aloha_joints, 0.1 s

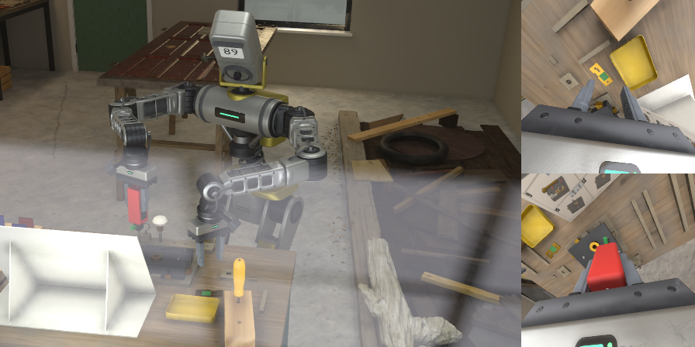R joints 92 6 -84 60 -91 97 51, 530 -15 216, 0 0 -100, 6 -100 0, 42. L joints 88 40 -93 77 90 -85 -73, 529 240 132, 0 0 -100, 94 -34 0, 48. Torso joints 403. Base. Camera 1733 1149 1027, -78 -49 -39, -55 84 3
[1.531, 0.698, -1.630, 1.347, 1.563, -1.481, -1.266, 0.43, 1.612, 0.109, -1.464, 1.053, -1.592, 1.689, 0.885, 0.38, 0.403, 0.000, 0.000, 0.000]

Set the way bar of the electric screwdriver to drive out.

[1.530, 0.694, -1.630, 1.338, 1.565, -1.482, -1.271, 0.43, 1.593, 0.111, -1.471, 1.053, -1.597, 1.671, 0.880, 0.29, 0.402, 0.000, 0.000, 0.000]
